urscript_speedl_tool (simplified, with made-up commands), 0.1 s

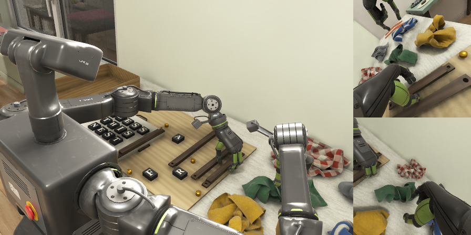R 331 567 631, 0 100 0, 67 0 74, 29, tips 15 16 124, 15 77 126, 6 43 74, -10 40 66, -22 39 59. L 212 689 824, 0 100 1, -75 -1 66, 32, tips 15 -23 125, 23 -70 126, 7 -71 126, -10 -40 66, -21 -39 60. Base. Camera 724, 3 52 85, 100 -5 0

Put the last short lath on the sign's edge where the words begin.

right: speedl(in_tool([0.000, 0.000, 0.000, 0.00, 0.00, 0.00]), a=5)
right: rq_move(176)
right: set_thumb([0.000, 0.000, 0.000])
right: set_index([0.000, 0.000, 0.000])
right: set_middle([0.000, 0.000, 0.000])
right: set_ring([0.000, 0.000, 0.000])
right: set_little([0.000, 0.000, 0.000])
left: speedl(in_tool([-0.004, -0.002, 0.023, 0.00, 0.00, 0.00]), a=5)
left: rq_move(203)
left: set_thumb([0.000, 0.000, 0.000])
left: set_index([0.000, 0.000, 0.000])
left: set_middle([0.000, 0.000, 0.000])
left: set_ring([0.000, 0.000, 0.000])
left: set_little([0.000, 0.000, 0.000])
set_base([0.000, 0.000, 0.00])
